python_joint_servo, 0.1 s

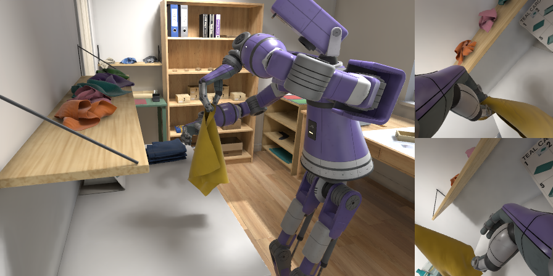R joints 21 54 -20 92 140 -43 -6, 450 -195 1052, -7 99 -15, 100 7 0, 46, tips 15 16 125, 21 77 125, 4 77 126, -13 78 122. L joints 113 27 -81 111 61 -103 68, 469 56 1237, 10 25 -96, -99 9 -8, 0, tips 15 -38 125, 21 -51 126, 5 -44 123, -13 -47 121. Torso joints 524. Base. Camera 725 930 1460, -26 -91 -33, -96 27 2
right.servo_j([0.359, 0.939, -0.352, 1.598, 2.449, -0.757, -0.113])
right.gripper.move(0.046)
right.move_thumb(0.015, 0.016, 0.125)
right.move_index(0.021, 0.077, 0.125)
right.move_middle(0.004, 0.077, 0.126)
right.move_ring(-0.013, 0.078, 0.122)
left.servo_j([1.980, 0.479, -1.410, 1.942, 1.071, -1.794, 1.179])
left.gripper.move(0.000)
left.move_thumb(0.015, -0.038, 0.125)
left.move_index(0.021, -0.051, 0.126)
left.move_middle(0.005, -0.044, 0.123)
left.move_ring(-0.013, -0.047, 0.121)
torso.move(0.524)
base.move(0.000, 0.000, 0.000)

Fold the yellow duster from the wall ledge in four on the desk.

right.servo_j([0.364, 0.914, -0.369, 1.588, 2.440, -0.750, -0.119])
right.move_middle(0.004, 0.077, 0.125)
right.move_ring(-0.013, 0.077, 0.122)
left.servo_j([2.055, 0.449, -1.526, 1.928, 1.070, -1.800, 1.169])
left.move_thumb(0.020, -0.075, 0.106)
left.move_index(0.019, -0.029, 0.115)
left.move_middle(0.005, -0.037, 0.119)
left.move_ring(-0.013, -0.048, 0.121)
torso.move(0.525)
